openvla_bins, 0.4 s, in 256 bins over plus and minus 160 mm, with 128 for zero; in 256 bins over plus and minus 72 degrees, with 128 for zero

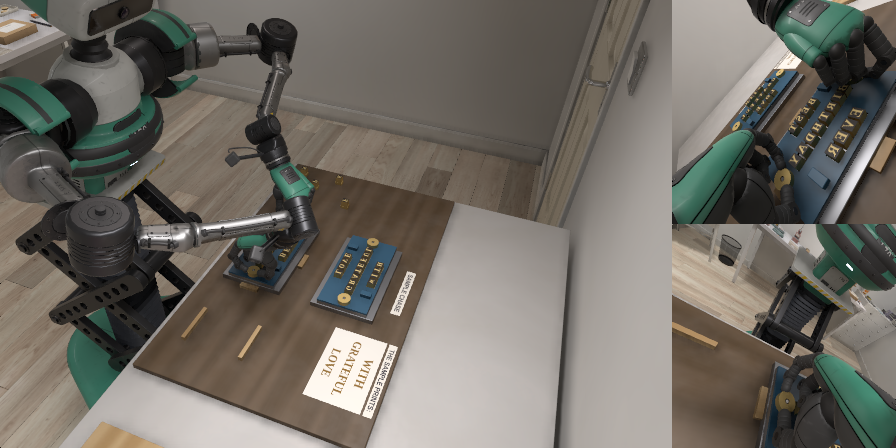R -169 105 1124, -6 77 64, -83 -39 40, 9, tips 14 32 106, 22 65 108, 6 45 63, -10 42 56, -22 41 51. L -103 -3 1257, -1 79 62, -69 -45 56, 10, tips 18 -30 107, 20 -64 108, 6 -45 63, -10 -43 56, -22 -42 51. Base. Camera 832, 3 -77 -63

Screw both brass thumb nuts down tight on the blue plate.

128 128 128 128 128 128 28 121 113 136 129 144 136 128 128 128 129 128 128 128 128 128 128 128 128 128 128 128 30 131 141 135 127 112 137 128 128 128 128 128 128 128 128 128 128 128 128
